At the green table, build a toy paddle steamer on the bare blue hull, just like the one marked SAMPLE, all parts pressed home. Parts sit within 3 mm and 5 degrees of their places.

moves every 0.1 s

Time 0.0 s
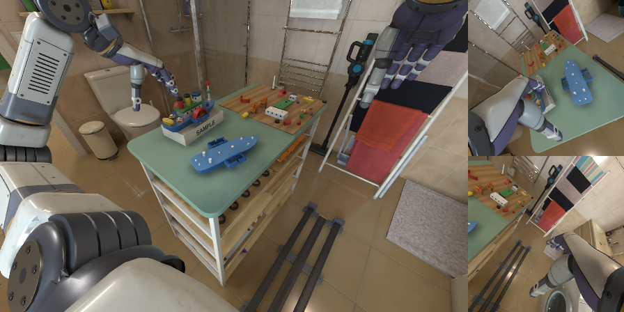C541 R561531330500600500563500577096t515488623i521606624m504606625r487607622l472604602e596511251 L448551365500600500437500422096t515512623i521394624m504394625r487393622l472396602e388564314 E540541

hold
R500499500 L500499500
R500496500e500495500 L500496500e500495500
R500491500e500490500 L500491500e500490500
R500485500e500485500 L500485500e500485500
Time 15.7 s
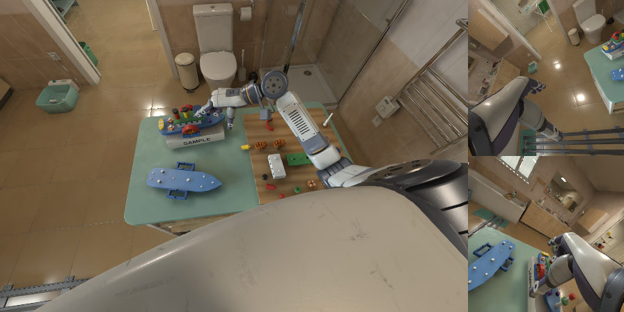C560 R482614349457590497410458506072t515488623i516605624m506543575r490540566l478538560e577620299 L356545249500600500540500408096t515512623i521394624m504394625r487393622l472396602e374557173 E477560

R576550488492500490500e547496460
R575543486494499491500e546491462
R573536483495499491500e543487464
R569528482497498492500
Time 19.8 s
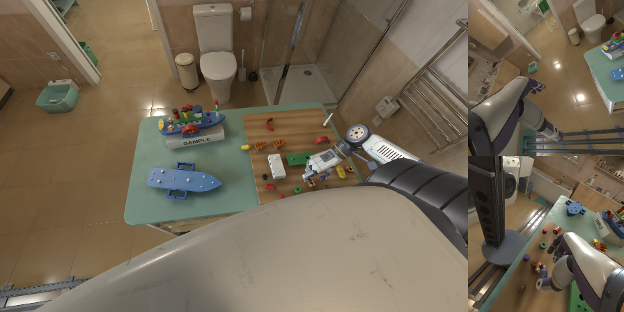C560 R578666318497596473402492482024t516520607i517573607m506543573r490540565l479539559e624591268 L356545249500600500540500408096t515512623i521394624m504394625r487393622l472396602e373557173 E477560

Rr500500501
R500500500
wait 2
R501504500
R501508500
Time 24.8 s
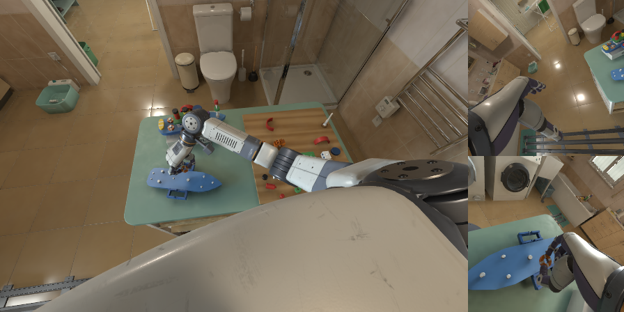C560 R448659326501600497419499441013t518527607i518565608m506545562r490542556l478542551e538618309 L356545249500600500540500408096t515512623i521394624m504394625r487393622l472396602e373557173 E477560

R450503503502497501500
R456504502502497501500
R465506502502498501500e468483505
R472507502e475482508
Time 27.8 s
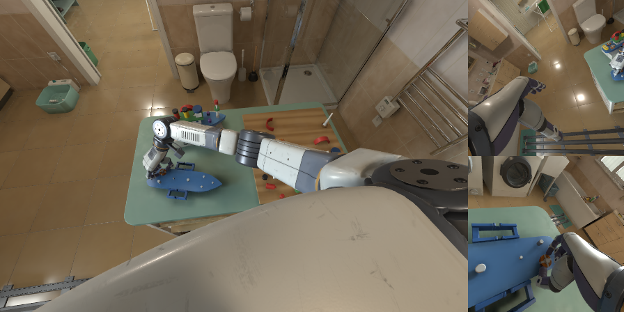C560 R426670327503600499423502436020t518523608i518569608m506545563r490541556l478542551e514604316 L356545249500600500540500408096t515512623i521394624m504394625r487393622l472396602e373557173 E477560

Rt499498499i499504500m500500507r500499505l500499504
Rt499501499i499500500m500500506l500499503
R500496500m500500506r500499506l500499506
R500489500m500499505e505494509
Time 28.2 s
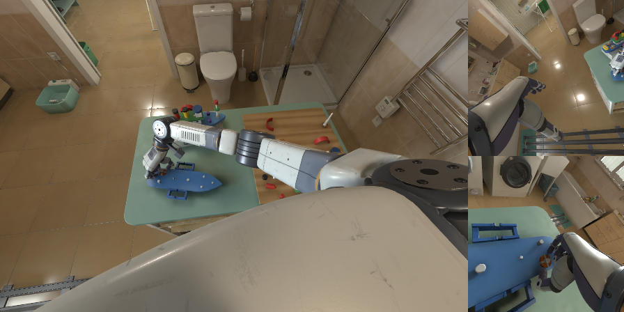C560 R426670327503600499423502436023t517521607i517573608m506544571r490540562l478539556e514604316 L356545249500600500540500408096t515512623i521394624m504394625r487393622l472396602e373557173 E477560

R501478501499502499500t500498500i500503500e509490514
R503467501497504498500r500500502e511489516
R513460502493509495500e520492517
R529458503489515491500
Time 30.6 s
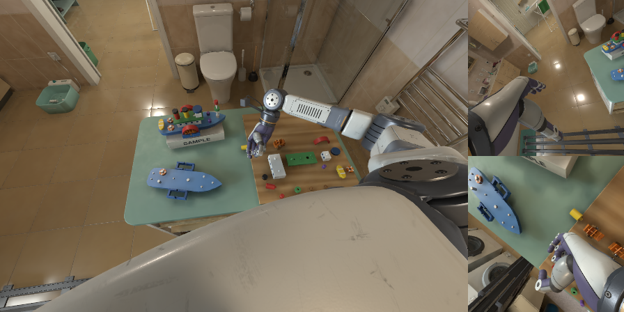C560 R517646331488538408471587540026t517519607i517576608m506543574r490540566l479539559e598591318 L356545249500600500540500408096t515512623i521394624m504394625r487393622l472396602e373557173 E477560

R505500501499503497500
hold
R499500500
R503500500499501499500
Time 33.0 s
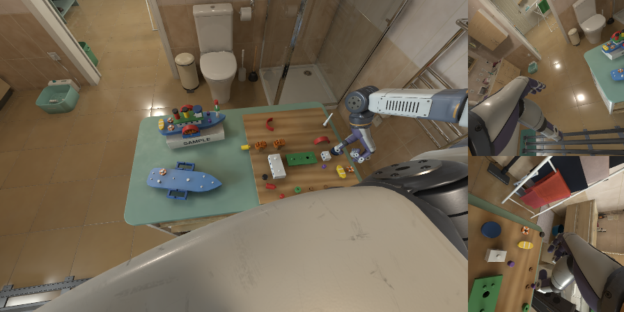C560 R608649333466588467588518456026t517519607i517576608m506543574r490540566l479539559e626552298 L356545249500600500540500408096t515512623i521394624m504394625r487393622l472396602e374557173 E477560

R546526500506513480500
R535531500505510484500
R520533500504507489500
R509531500503505492500
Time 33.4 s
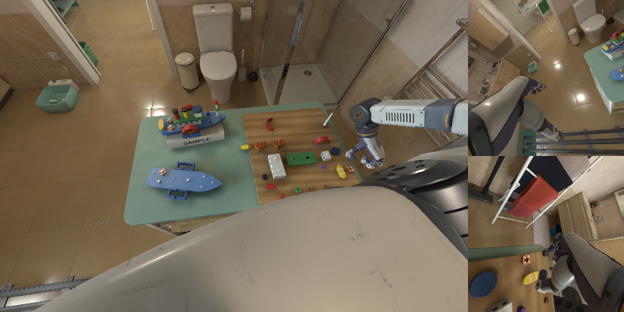C560 R622658334480595477583503444026t517519607i517576608m506543574r490540566l479539559e625558300 L356545249500600500540500408096t515512623i521394624m504394625r487393622l472396602e373557173 E477560

R502524500
R500517499
R500509500
hold
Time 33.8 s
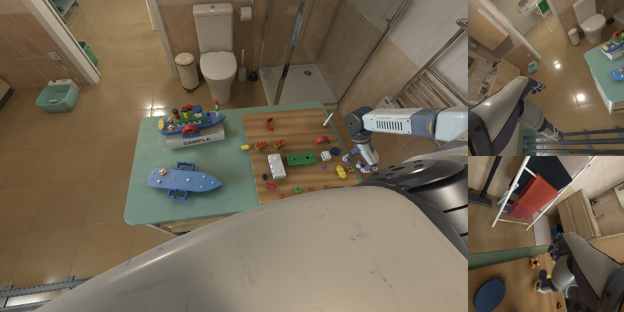C560 R624667334485597479581500442026t517519607i517576608m506543574r490540566l479539559e624563301 L356545249500600500540500408096t515512623i521394624m504394625r487393622l472396602e373557173 E477560

hold
hold
R500503500
R500507500
R499512500
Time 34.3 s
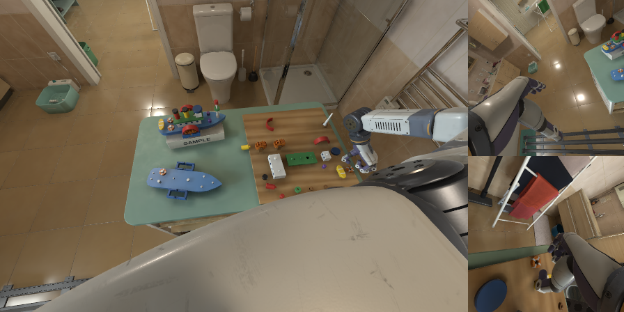C560 R624668334485597479581500442026t517519607i517576608m506543574r490540566l479539559e623564301 L356545249500600500540500408096t515512623i521394624m504394625r487393622l472396602e373557173 E477560

R499514500
R500515500
R500514500t500505500i500495500
R500511500
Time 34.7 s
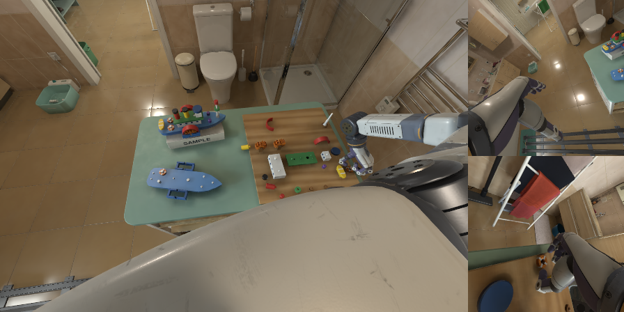C560 R623674334485597479581500442025t517519607i517575608m506543574r490540566l479539559e622569302 L356545249500600500540500408096t515512623i521394624m504394625r487393622l472396602e373557173 E477560

R500508500t500504500i500495500
Ri501495500
Ri501495500
Rt501502500i501495500
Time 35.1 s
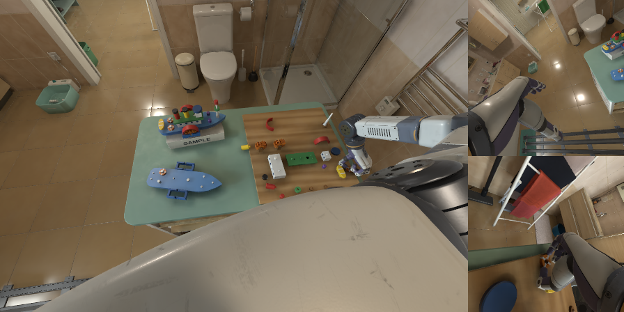C560 R624676334485597479581500442018t517524607i517569608m506543574r490540566l479539559e621570302 L356545249500600500540500408096t515512623i521394624m504394625r487393622l472396602e373557173 E477560

Rt500503500i500495500
Rt500504500i500495500
Rt500500499i500498499
Rt500503498i501496497m500500498r500500498l500501499
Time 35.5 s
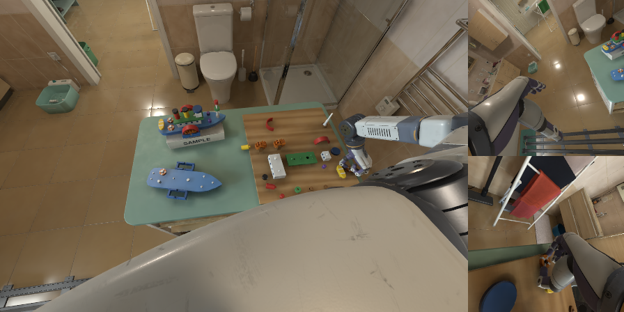C560 R624676334485597479581500442014t517525607i517565608m506543574r490540566l479539559e621570302 L356545249500600500540500408096t515512623i521394624m504394625r487393622l472396602e373557173 E477560

Rt500506497i501494496m500500497r500500497l501500497
Rt500507498i501493497m500500497
R499497500t500507498i501492497m500500497r500500497l501500497
R499490500499499500500t501507498m500500497r500500497
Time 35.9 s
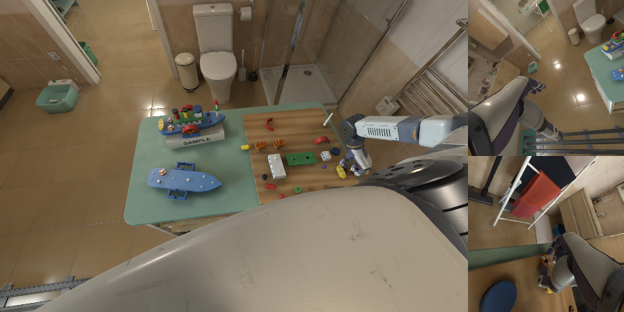C560 R623676334485597479581500442013t517527606i518565607m506543571r490540563l479539556e621570302 L356545249500600500540500408096t515512623i521394624m504394625r487393622l472396602e373557173 E477560

R496480500499498501500t500504499i501494498m500500497l500500498
R491472500499495503500t500502499i501495499m500500497r500500497l500500498
R477469498499491506500m500500497l500501498
R461471497498488509500i501495498m500500497r500501498
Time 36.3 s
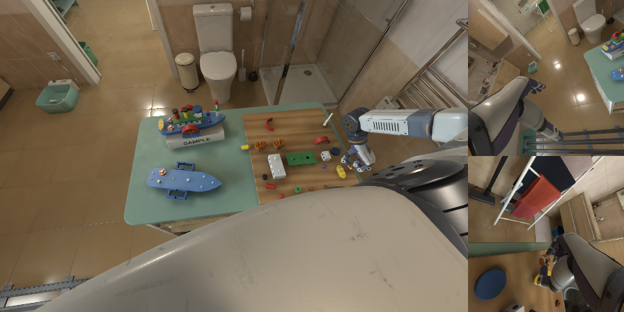C560 R619666333483596477585503447013t517527607i518565608m506544567r490540560l479539554e624563301 L356545249500600500540500408096t515512623i521394624m504394625r487393622l472396602e373557173 E477560

R447476497498484512500m500501498l500501499
R439483497497481513500t500503498i501494497m500501498r500501499l500501499
R435490497497478515500t500504498i501493497m500501498r500501498
R434495497497476516500i501492497l500501499
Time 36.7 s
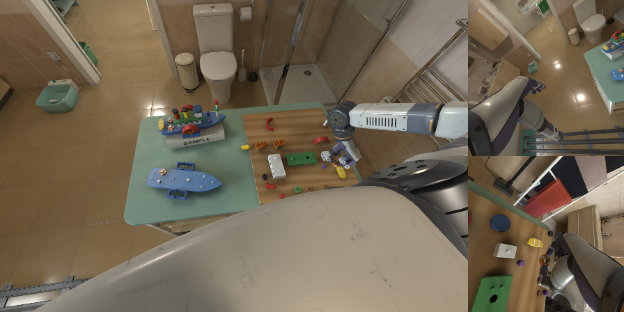C560 R597659332474591468594516469013t518527607i518565608m506545564r490541558l479541553e624561301 L356545249500600500540500408096t515512623i521394624m504394625r487393622l472396602e374557173 E477560

R436498497498475516500t499505498l500501499e492516509
R439500497499474515500t500505498r499501499l500501499e489518512
R441501497500474515500m500500499e488519512
R444501497500474515500e488519511
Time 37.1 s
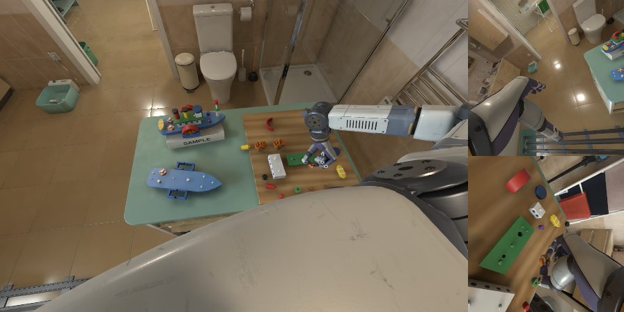C560 R575658330469585458595533497013t517527607i517565608m506545563r490542557l478542551e620568305 L356545249500600500540500408096t515512623i521394624m504394625r487393622l472396602e373557173 E477560

R445501497500473515500r500501499
R448500497501473514500
R450501497502473513500
R450500498503472513500
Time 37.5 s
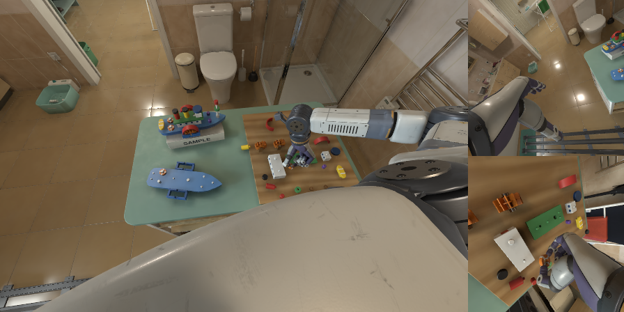C560 R552658328472579446579551533013t518527607i517565608m506545563r490543556l478542551e614576309 L356545249500600500540500408096t515512623i521394624m504394625r487393622l472396602e373557173 E477560

R451500497503472512500
R452500497504472512500
R452500497504472511500
R453500497505472511500
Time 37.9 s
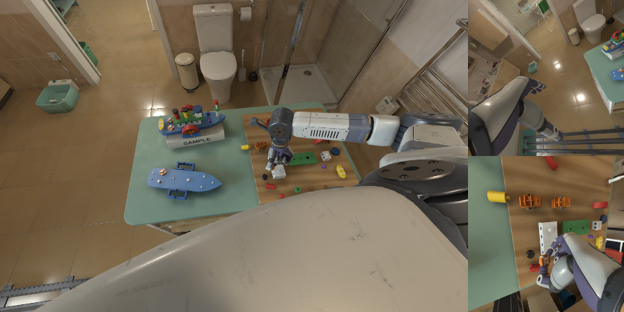C560 R534658327481578440552559561013t518527607i517565608m506545563r490543556l478542551e606585314 L356545249500600500540500408096t515512623i521394624m504394625r487393622l472396602e373557173 E477560

R453500497506472510500
R454500496506472510500
R454499496507472509500e474513513
R454499497507472509500
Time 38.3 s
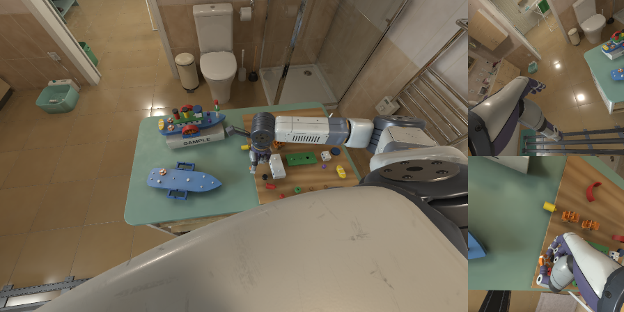C560 R516658325494581442517559579013t518527607i517565608m506545563r490543556l478542551e597591318 L356545249500600500540500408096t515512623i521394624m504394625r487393622l472396602e373557173 E477560

R454499496508472508500
R454500495509472508500
R454499495510472508500t499506497i502491496
R454499495510473507500
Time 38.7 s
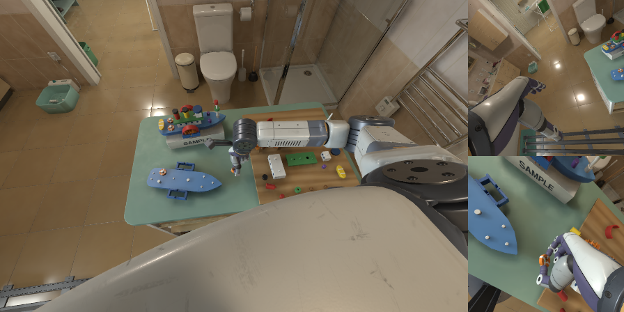C560 R499659324505587451480549585013t518527607i517565608m506545563r490543556l478542551e585596322 L356545249500600500540500408096t515512623i521394624m504394625r487393622l472396602e374557173 E477560

R454499495510473507500
R453499495511472507500e466506511
R453499494511472506500
R452499494512473506500
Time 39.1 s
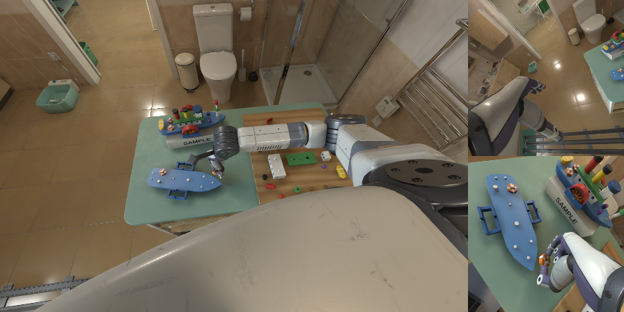C560 R481658322513594467445535576013t517527607i518565608m506545562r490543556l478542551e572599326 L356545249500600500540500408096t515512623i521394624m504394625r487393622l472396602e373557173 E477560

R451499493513473505500
R450500494514473505500
R448500494514473505500e459500506
R447500493514474505500e457498505
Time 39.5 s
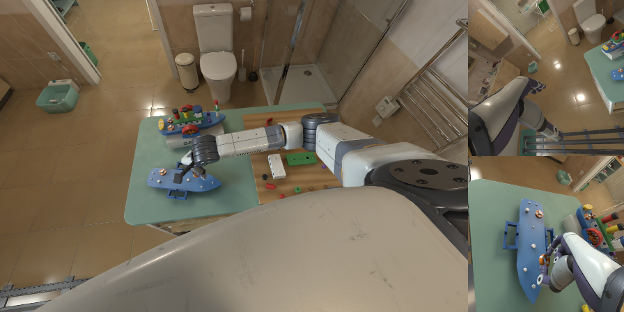C560 R462658321515598489419519556013t517527607i518565608m506545562r490543556l478542551e557601328 L356545249500600500540500408096t515512623i521394624m504394625r487393622l472396602e373557173 E477560

R445501493514475505500e455498503
R444502493514476504500e454498500
R446503493513478503500e455498497
R450503494512481503500e458497495
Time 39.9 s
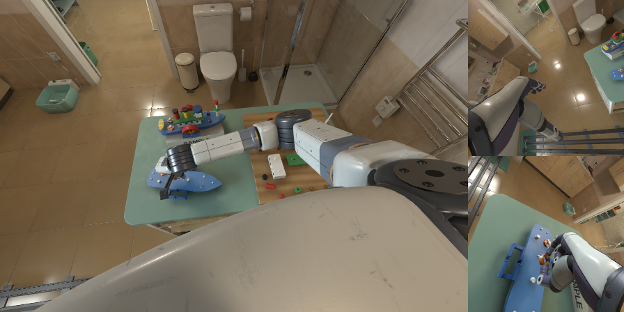C560 R443659319511599509406507532013t517527607i518565608m506545562r490543556l478542551e539599329 L356545249500600500540500408096t515512623i521394624m504394625r487393622l472396602e373557173 E477560

R458506495510485503500e466498494
R466507496508489503500
R476509497505492502500
R487510498503495501500
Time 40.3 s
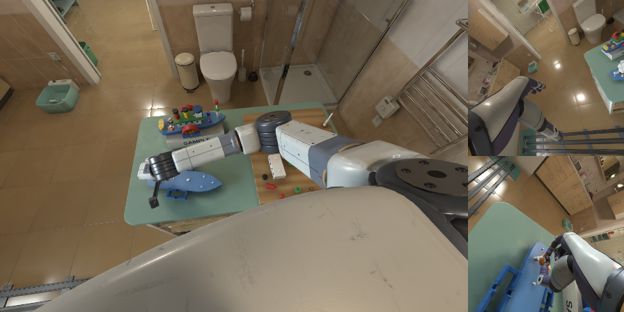C560 R426662317504597524401501513013t517527607i518565608m506545562r490543556l478542551e527599326 L356545249500600500540500408096t515512623i521394624m504394625r487393622l472396602e374557173 E477560

R495509499
R499505500
hold
R500500500
hold
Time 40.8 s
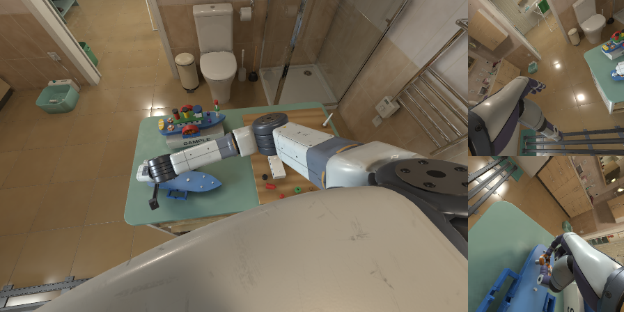C560 R425664317504597525401501511013t517527607i518565608m506545562r490543556l478542551e526600325 L356545249500600500540500408096t515512623i521394624m504394625r487393622l472396602e373557173 E477560

hold
R500501501502497500500
R501503501503494499500
R501504502503494499500
R500504501501497499500
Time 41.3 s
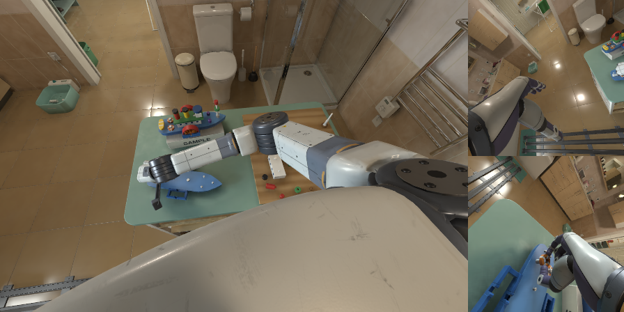C560 R425665318503596528400501505013t517527607i518565608m506545562r490543556l478542551e526599325 L356545249500600500540500408096t515512623i521394624m504394625r487393622l472396602e373557173 E477560

R500504500
R500505499
R500507500
R500508500
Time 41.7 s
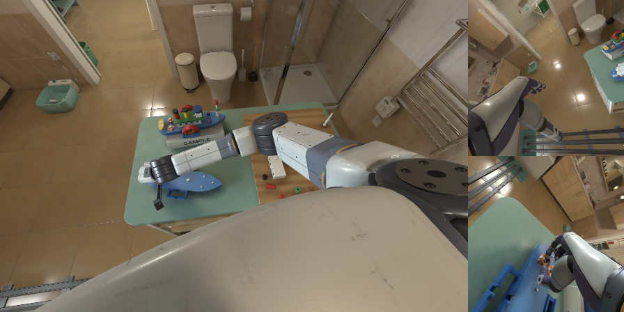C560 R425666318503596528400502505013t517527607i518565608m506545562r490543556l478542551e526600325 L356545249500600500540500408096t515512623i521394624m504394625r487393622l472396602e374557173 E477560

R500509500
R500509500
R500506500
hold
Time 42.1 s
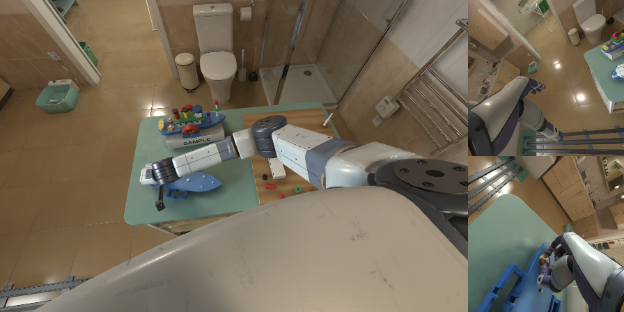C560 R425670318503596528400502505013t517527607i518565608m506545562r490543556l478542551e525601324 L356545249500600500540500408096t515512623i521394624m504394625r487393622l472396602e374557173 E477560

hold
hold
Rt500503499i500495498
Rt500499500i500499500
Rt500498500i500502500
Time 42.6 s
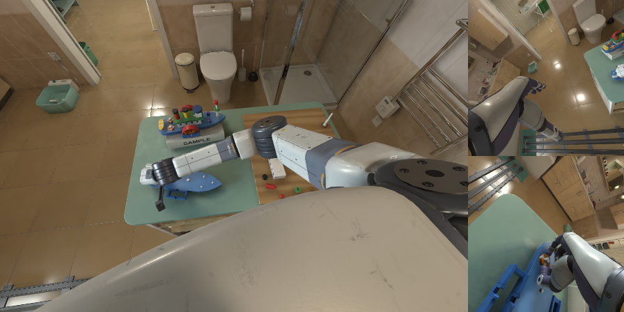C560 R425670318503596528400502505014t517527607i517565609m506545562r490543556l478542551e525601324 L356545249500600500540500408096t515512623i521394624m504394625r487393622l472396602e373557173 E477560

Rt499495501i500504500
Rt499493501i499508499m500499503r500499502l500499501
Rt499493500i499507499m500499507r500499504l501498505
Rt500498499i499504499m500499509l500499503
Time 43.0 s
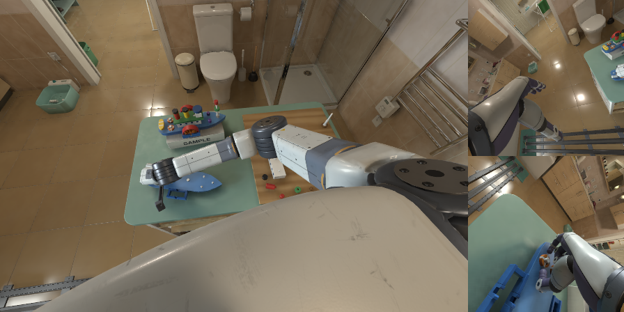C560 R425670318503596528400502505025t516519608i517573608m506544567r490542559l478540554e525601324 L356545249500600500540500408096t515512623i521394624m504394625r487393622l472396602e373557173 E477560

Rr500499506l501498505
R500497500m500500505r500499505l500499504
R500493500r500499505
R500486500r500500502
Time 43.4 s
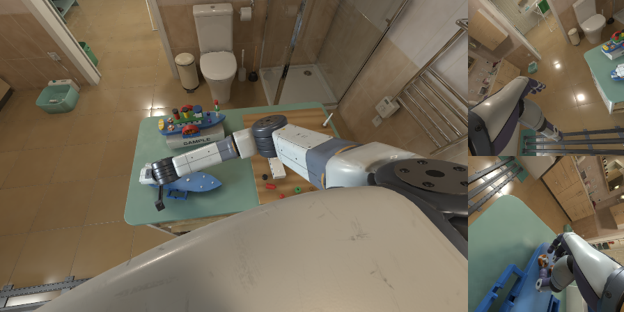C560 R425669318503596528400502505023t516520607i516573607m506543573r490541564l478539558e526601324 L356545249500600500540500408096t515512623i521394624m504394625r487393622l472396602e374557173 E477560

R500480500m500500501r500500502l501500501
R499478500e500489509
R500482501
R500488501
